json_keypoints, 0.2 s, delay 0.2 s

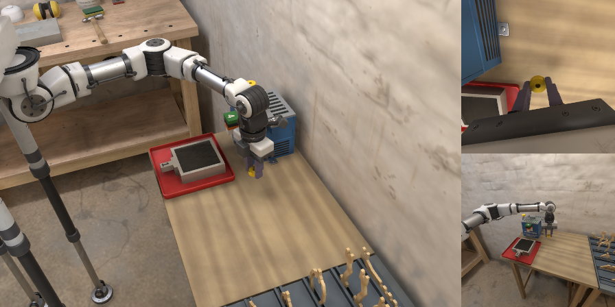R 791 -133 70, 0 0 -100, 49 -87 0, 29. Base. Camera 653 -978 865, 7 76 -65, 99 -14 -6
{"arm": {"points": [791.1, -133.2, 190.5, 778.9, -111.5, 70.5, 802.8, -154.2, 70.4]}, "base": [0.0, 0.0, 0.000]}

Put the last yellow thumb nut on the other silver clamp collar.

{"arm": {"points": [822.2, -94.1, 266.5, 802.6, -89.4, 146.5, 841.0, -98.9, 146.4]}}
